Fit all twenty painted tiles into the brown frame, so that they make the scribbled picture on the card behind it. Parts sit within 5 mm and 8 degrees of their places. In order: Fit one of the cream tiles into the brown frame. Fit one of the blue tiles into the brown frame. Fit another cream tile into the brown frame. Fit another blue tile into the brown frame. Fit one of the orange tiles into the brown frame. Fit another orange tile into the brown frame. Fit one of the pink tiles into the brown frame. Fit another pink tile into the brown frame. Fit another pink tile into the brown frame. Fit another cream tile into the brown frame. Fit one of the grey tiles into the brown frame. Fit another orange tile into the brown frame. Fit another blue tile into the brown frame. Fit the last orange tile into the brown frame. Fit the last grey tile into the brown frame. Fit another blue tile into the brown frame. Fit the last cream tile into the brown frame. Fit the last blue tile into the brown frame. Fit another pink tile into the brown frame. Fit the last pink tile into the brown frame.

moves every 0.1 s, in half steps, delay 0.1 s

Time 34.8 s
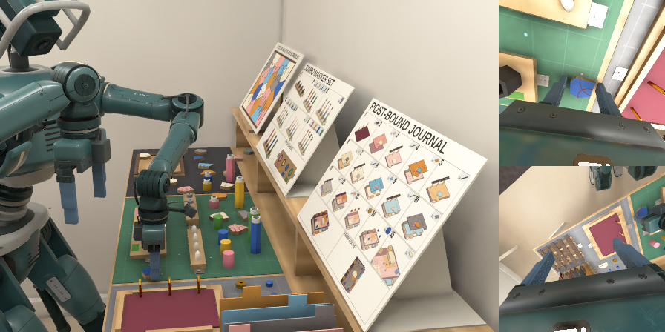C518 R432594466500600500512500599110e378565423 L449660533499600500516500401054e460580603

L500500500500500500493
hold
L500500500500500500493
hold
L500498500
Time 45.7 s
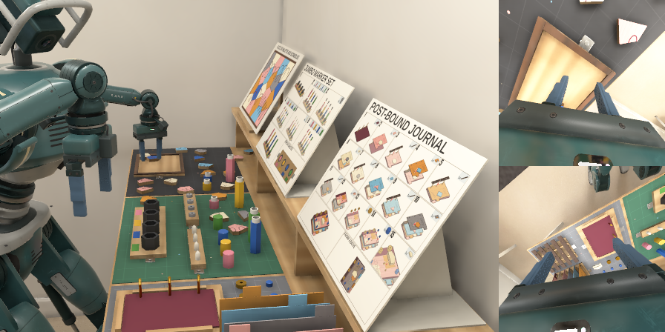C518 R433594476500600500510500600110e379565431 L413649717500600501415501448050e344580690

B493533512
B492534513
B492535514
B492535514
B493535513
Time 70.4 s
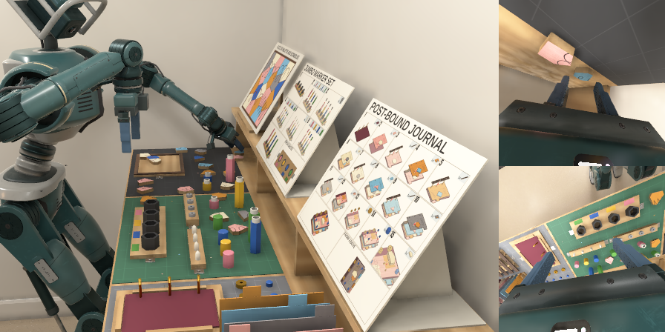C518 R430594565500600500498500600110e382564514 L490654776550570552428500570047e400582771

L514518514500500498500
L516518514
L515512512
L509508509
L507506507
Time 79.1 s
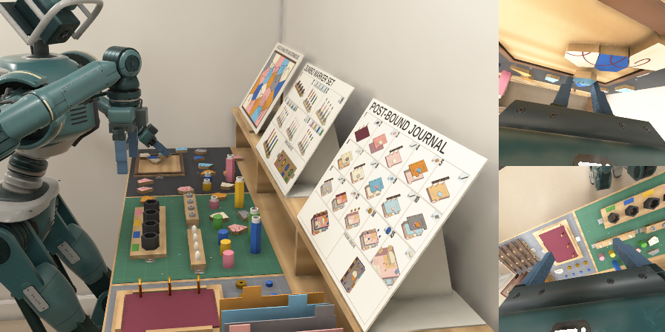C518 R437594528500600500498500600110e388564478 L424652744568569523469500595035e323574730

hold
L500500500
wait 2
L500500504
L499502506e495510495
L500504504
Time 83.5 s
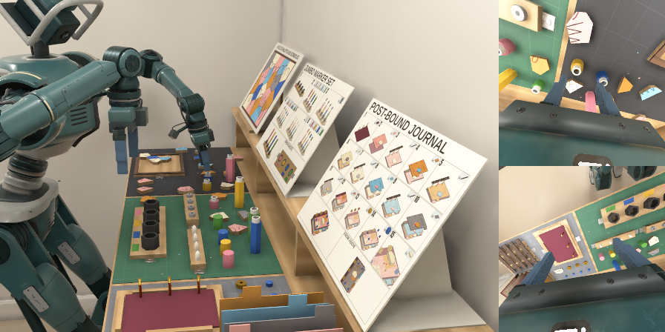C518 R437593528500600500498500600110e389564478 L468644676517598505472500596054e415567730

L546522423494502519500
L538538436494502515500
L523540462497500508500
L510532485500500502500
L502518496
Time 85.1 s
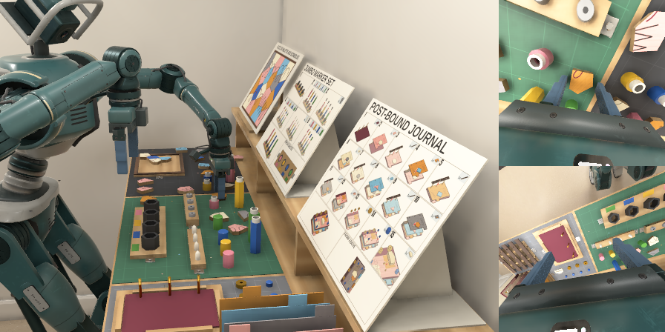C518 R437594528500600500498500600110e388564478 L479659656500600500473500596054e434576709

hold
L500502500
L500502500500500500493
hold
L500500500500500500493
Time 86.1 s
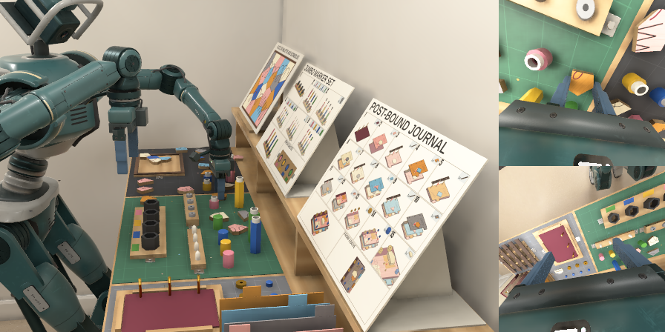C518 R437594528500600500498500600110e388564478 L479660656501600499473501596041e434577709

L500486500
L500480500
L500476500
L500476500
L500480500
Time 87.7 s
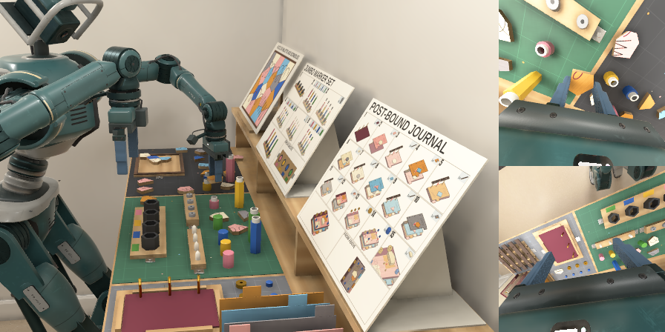C518 R437594528500600500498500600110e388565478 L475645661501600500454501589041e429568716

L472490529502462500500
L472496529502462500500
L473498527500464500500
L473500527500464500500
L472500529500462500500
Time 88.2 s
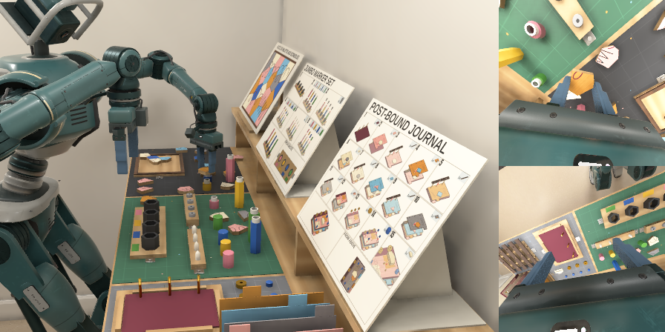C518 R437594528500600500498500600110e388564478 L467642668501600500426500567041e422566724

L472500529500462502500
L472500529500462502500
L475502527500464500500
L474502529500464500500
L472502529500462500500
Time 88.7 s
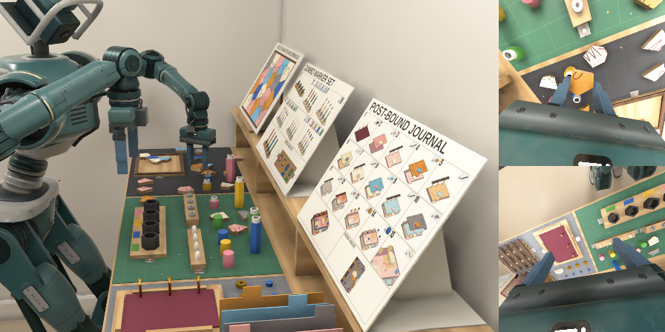C518 R437594528500600500498500600110e388564478 L460642676500600500407500536041e413567731

L472500529502462500500
L474502529502464500500e470498516
L476504529500464500500e468498516
L474506529500462500500
L474506529500462500500
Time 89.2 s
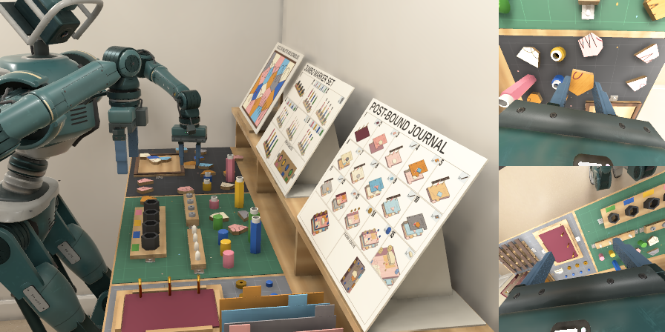C518 R437594528500600500498500600110e388564478 L452643684500600500400500501041e403568737

L472506529500462500500
L472504529500462500500
L474504529500464500500
L474506529500464502500
L473506527500462502500
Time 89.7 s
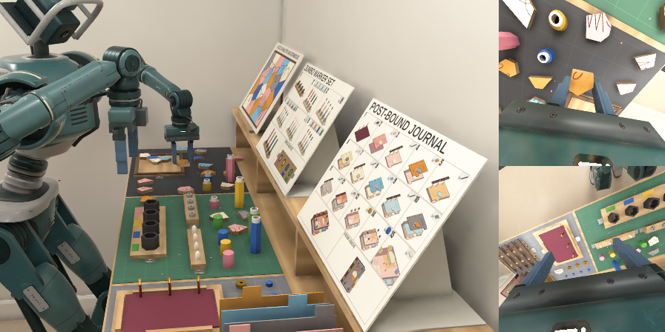C518 R437594528500600500498500600110e388564478 L445644692500600500406500465041e391570742

L473506527500462500500
L472506529500464500500
L472504529500464500500
L472504529502462500500
L473506527502462500500
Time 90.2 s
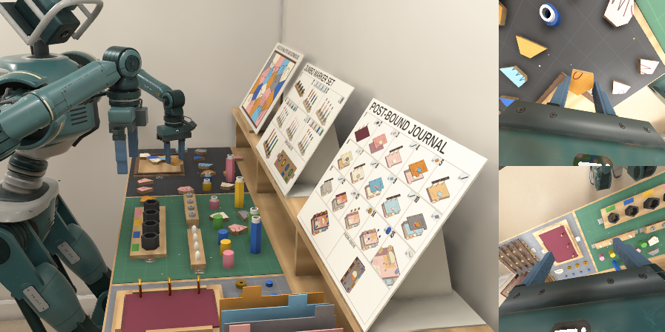C518 R437594528500600500498500600110e388564478 L437646700500600499425500434041e379572744

L473506527500464500500
L473506527500462500500
L473506527500462500500
L474504529500464500500
L474504529500464500500
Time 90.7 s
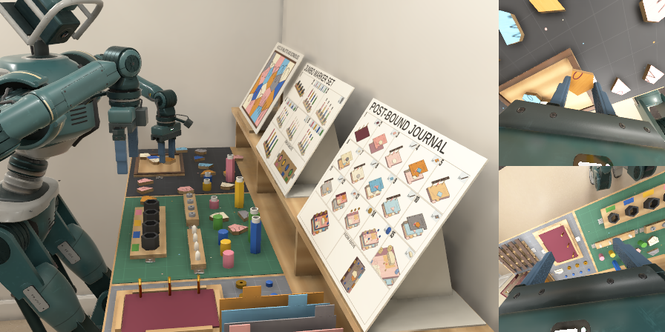C518 R437594528500600500498500600110e388564478 L429648708500600500454500411041e367573745

L473506527500462500500e452510494
L473506527500462500500
L475504527500464500500
L472506529500464500500
L473506527500462500500
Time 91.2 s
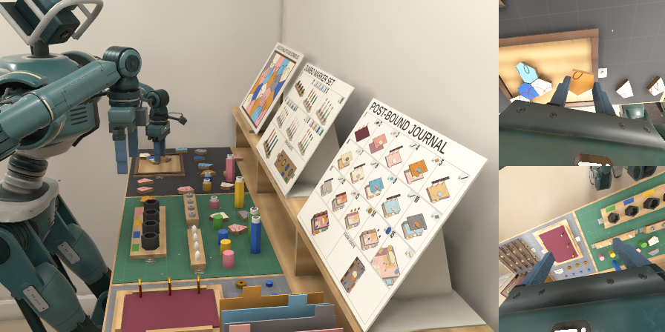C518 R437594528500600500498500600110e388564478 L421649716501600499489499401041e354575744

L473506527502462500500
L473504527502464500500
L472504529500462500500e457506487
L474506529500462500500e463512485
L475506527500464500500
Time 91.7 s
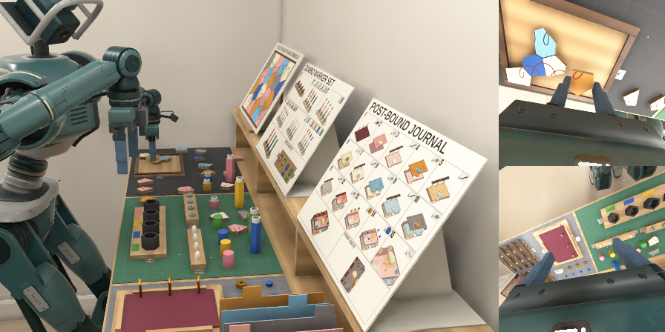C518 R437594528500600500498500600110e388564478 L414650723501600500525499403041e343576740

L473506527500464500500
L475508525500466500500
L479510522500470500500
L486510514500482500500
L493508507500492500500
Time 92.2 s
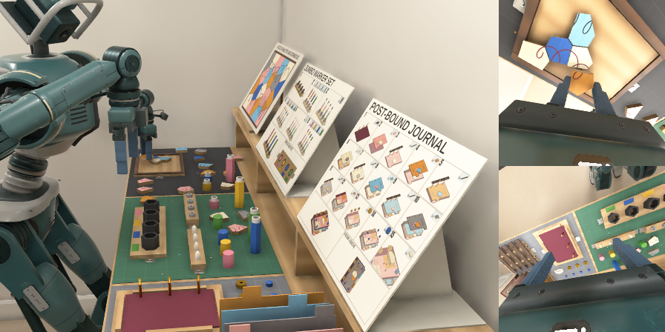C518 R437594528500600500498500600110e388564478 L407653730501600500555499417041e334577737

hold
hold
hold
L500504500
L500508498
L500510498500498498500
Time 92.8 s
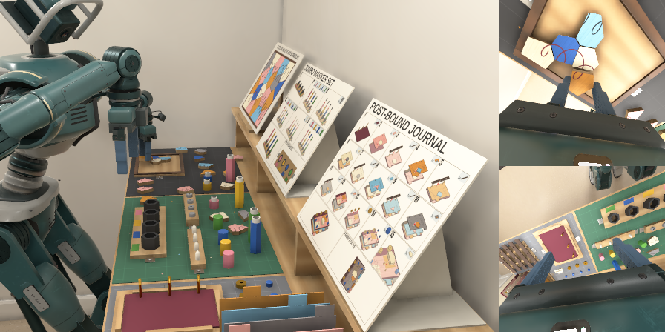C518 R437594528500600500498500600110e388564478 L406654731501600500558499419041e333577736

L500510500
L500510500
L500510500
L500508500
L500508500e500506500
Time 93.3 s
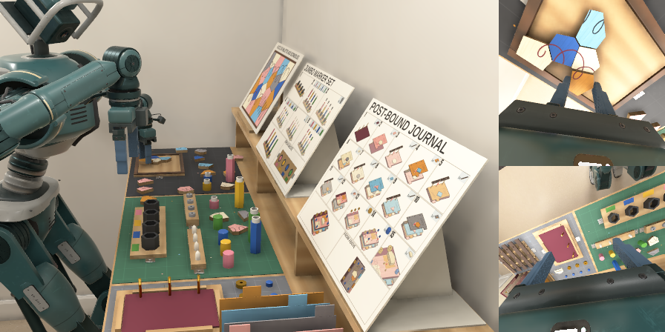C518 R437594528500600500498500600110e388564478 L406657731502600500559499419041e334577737

L500506500
L500504500
hold
hold
hold
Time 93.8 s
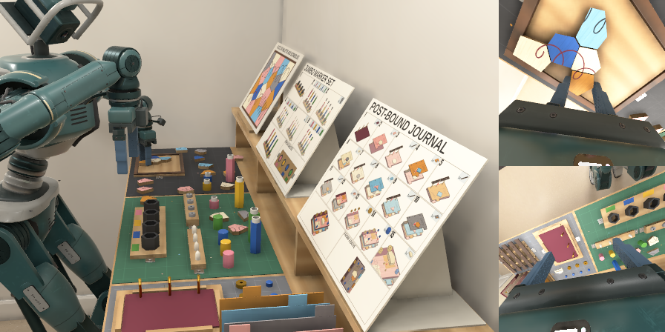C518 R437594528500600500498500600110e388564478 L406658731502600500559499419041e334577737

L500500500500500500510
L500500500500500500508
hold
hold
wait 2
L500490500
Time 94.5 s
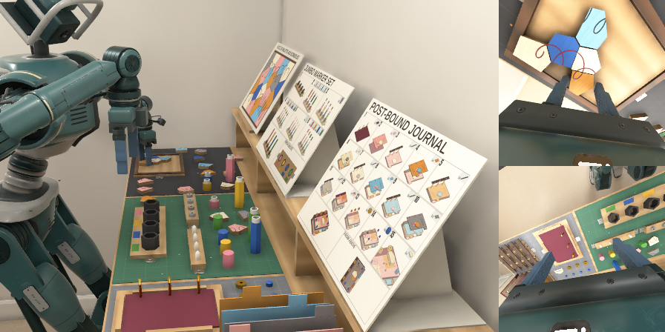C518 R437594528500600500498500600110e388564478 L406658731502600500559499419049e334577737

L502480500500500500504
L506480499498498502500
L514484498497492506500
L533490496493482509500
L549494492490474513500
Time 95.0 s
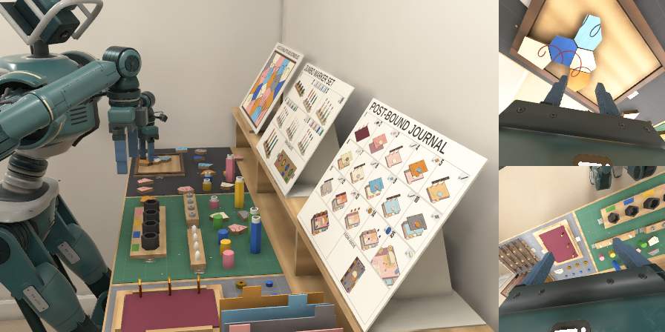C518 R436594528500600500498500600110e388564478 L408654731499600498563499422053e336577738

L558496491488470515500
L562498489486470514500
L562498489486468512500
L562498489484468512500
L564500488483468510500
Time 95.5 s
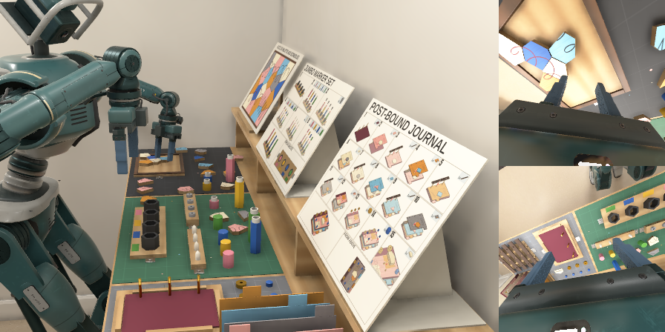C518 R437594528500600500498500600110e388564478 L425653728489598483583499444053e358575744

L564502488483468510500
L564502490483468508500
L566502488483468506500
L566502488483468506500
L566502488481468506500
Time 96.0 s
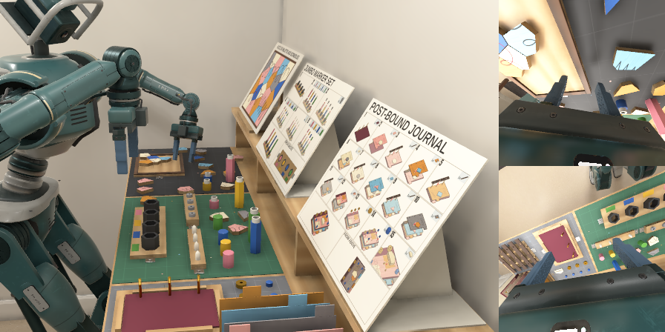C518 R437594528500600500498500600110e388564478 L443653725490592463596499472053e378572745

L566502488481470504500
L568502488482470502500
L568502488480468502500
L568502490480468500500
L570500490482468498500
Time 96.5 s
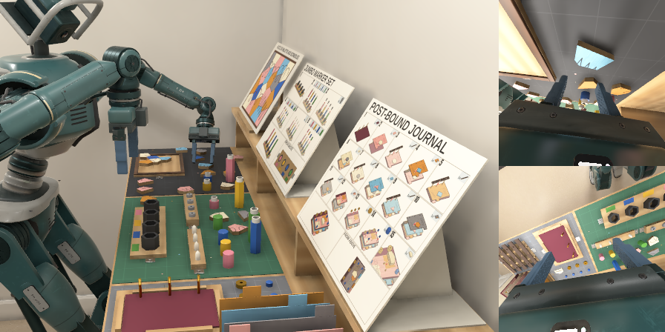C518 R437594528500600500498500600110e388564478 L462654722501583444600500502053e394574741

L570500488482468498500
L568502490480468498500
L565504492482470496500
L549504494486478496500
L531504496492486497500
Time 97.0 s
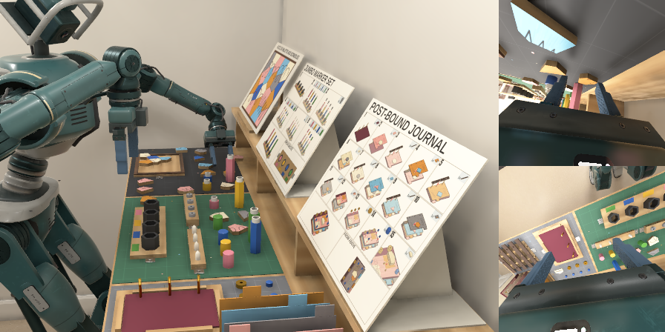C518 R437594528500600500498500600110e388564478 L480654719521572434595500530053e405580736

L514502498496492498500
hold
hold
hold
hold
L503506488e506494497
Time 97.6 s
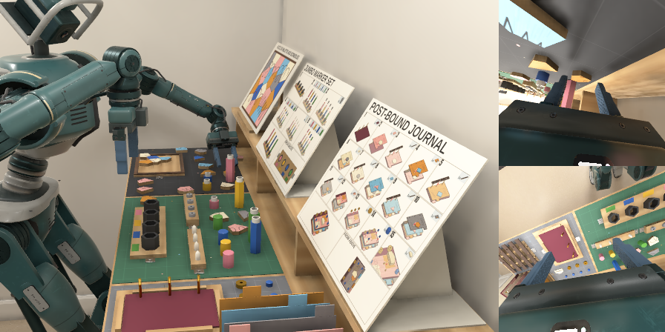C518 R437594528500600500498500600110e388564478 L483654719525570433594500535053e406582735

L507510479500500498500
L507512477
L506512481
L506510487
L503508490
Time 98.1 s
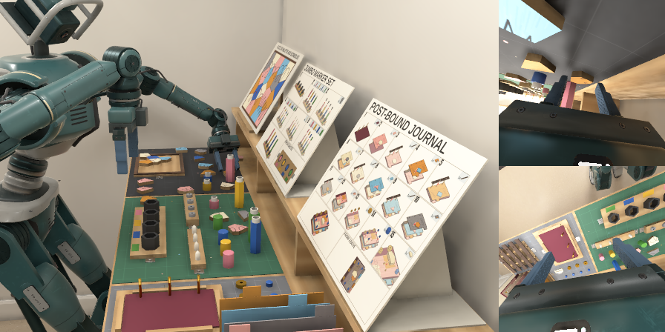C518 R437594528500600500498500600110e388564478 L485657714526569433594499535053e408582734

hold
L500502498
L500500500500500500493
L500500500
L500500500
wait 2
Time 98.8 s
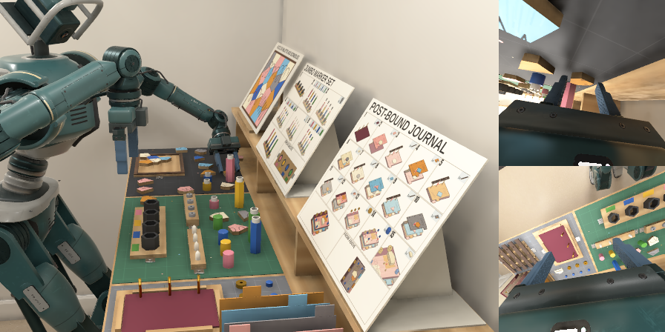C518 R437594528500600500498500600110e388564478 L485658713526569433594499535053e408582733

L500500500500500500493
L500500500500500500493
L500500500500500500493
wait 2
L500498500500500500493
L500494502500500500504
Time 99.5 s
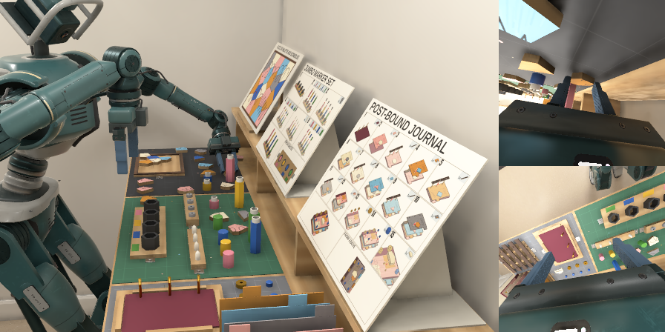C518 R437594528500600500498500600110e388564478 L485658713526569433594499535041e408582733

L497490508
L494488513
L492488519
L493488521
L496488520
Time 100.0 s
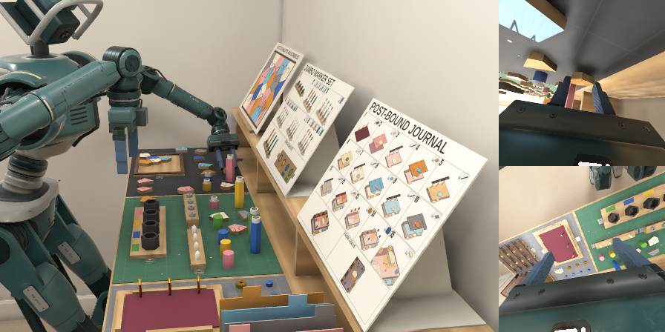C518 R437594528500600500498500600110e388564478 L484655716525569433594499535041e407581734

hold
L500498504
hold
hold
L490496501500504502500
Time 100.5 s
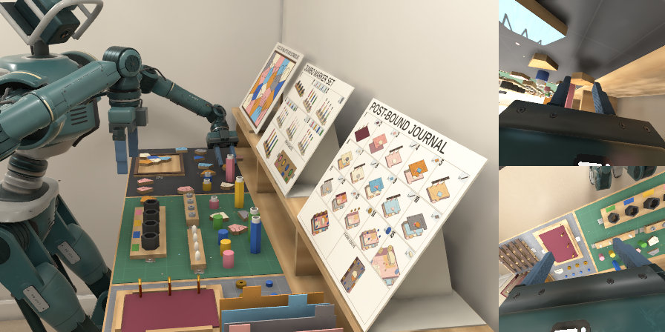C518 R437594528500600500498500600110e388564478 L483654719526569433594499535041e406581735

L477492505500508502500
L450488512500518504500
L423488519497528506500
L404492525497534508500
L400496526499536510500
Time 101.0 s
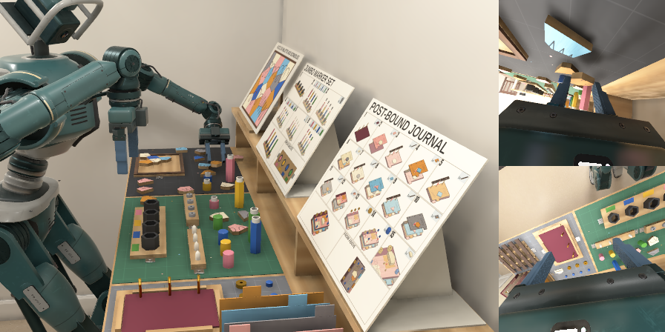C518 R437594528500600500498500600110e388564478 L470652722512569429598503519041e402579737

L398498528499538510500
L396496530499538510500
L396496530501538510500
L398496528501538510500
L400498526501536510500
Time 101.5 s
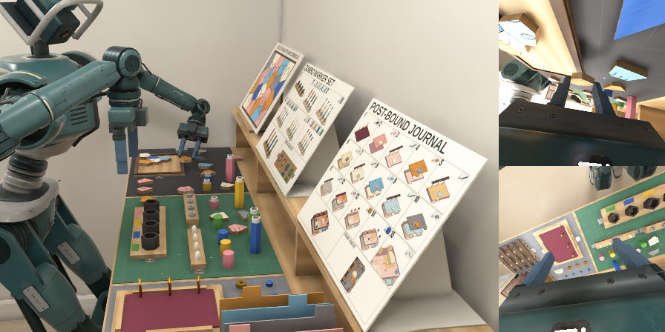C518 R437594528500600500498500600110e388564478 L441651729480569431598512484041e393577741

L412500526503532508500
L437500519501522506500
L465500510500512504500
L485502504500506502500
hold
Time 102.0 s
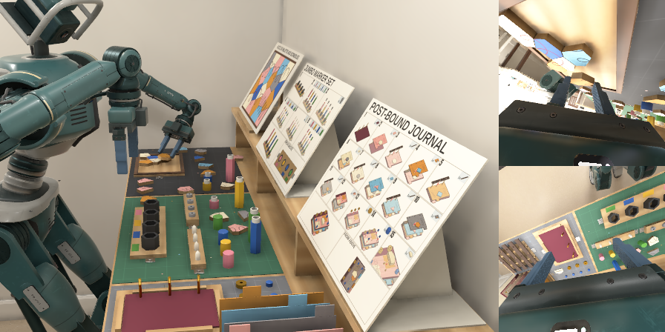C518 R437594528500600500498500600110e388564478 L424651734462568438592517464041e385576743

hold
hold
L502500498502500498500
L502502496
L502504496500500498500
L502506498
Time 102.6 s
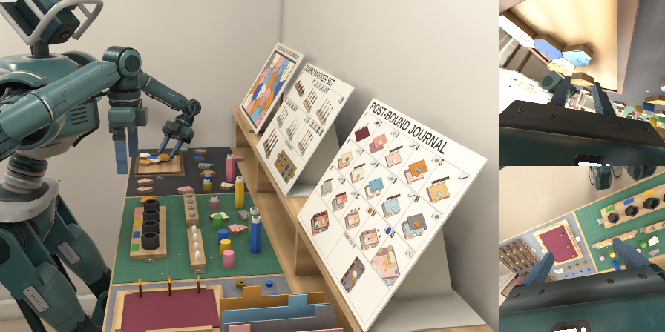C518 R437594528500600500498500600110e388564478 L424651734462569438591517463041e384576743

L500508500
L500510500e508496499
L500512500
L500510500
L500510500
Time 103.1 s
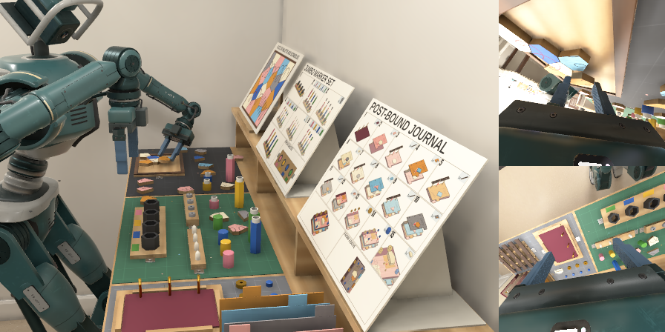C518 R437594528500600500498500600110e388565478 L424654733463569438591517463041e386576743

L500508500
L500506500
L500504500
hold
hold
